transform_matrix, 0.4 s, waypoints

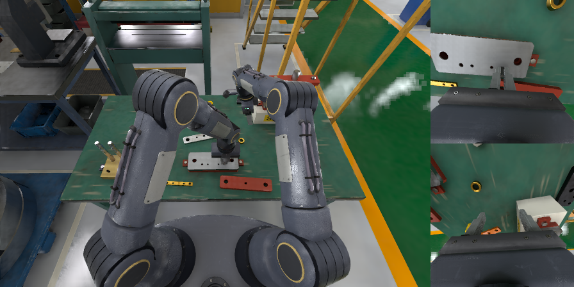R 636 -166 118, -2 -26 -97, 100 -8 0, 76. L 422 -41 58, 3 0 -100, 1 -100 0, 7. Base. Head 0 56. Camera 43 0 764, 56 0 -83, 0 -100 0
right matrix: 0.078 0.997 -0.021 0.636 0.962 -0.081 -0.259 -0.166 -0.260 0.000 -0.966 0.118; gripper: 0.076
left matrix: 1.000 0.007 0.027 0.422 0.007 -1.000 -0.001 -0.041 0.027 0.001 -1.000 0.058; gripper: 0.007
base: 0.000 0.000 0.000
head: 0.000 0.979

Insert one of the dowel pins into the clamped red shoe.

right matrix: 0.078 0.997 -0.021 0.636 0.962 -0.081 -0.260 -0.166 -0.261 0.000 -0.965 0.118
left matrix: 1.000 0.007 0.018 0.420 0.007 -1.000 0.003 -0.039 0.018 -0.003 -1.000 0.054; gripper: 0.000
